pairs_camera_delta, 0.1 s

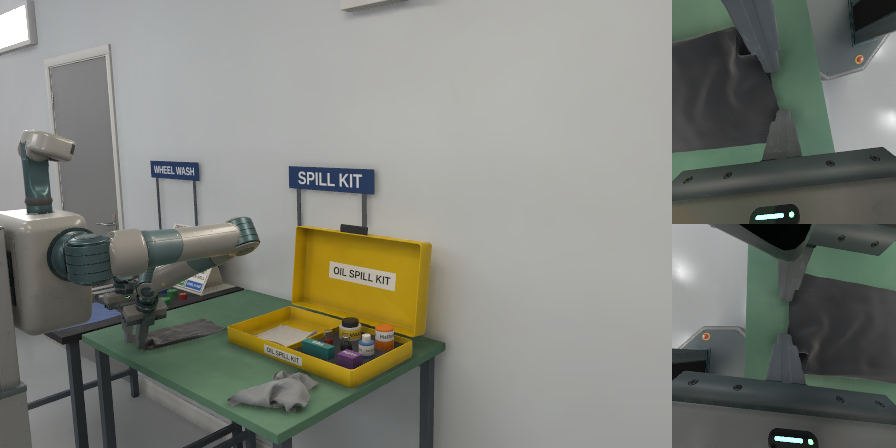R -651 398 1849, -29 82 50, 77 -12 63, 0. L -712 392 1913, 2 99 16, -76 12 -63, 0. Base. Camera 697, -1 -99 -16

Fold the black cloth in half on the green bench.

R: position x=+0 y=+2 z=+0 rotation rx=-0.1 ry=+0.0 rz=+0.0 | L: position x=-3 y=+1 z=+2 rotation rx=-0.1 ry=+0.0 rz=+0.0 | base forward=+0 left=+0 turn_left=+0.0
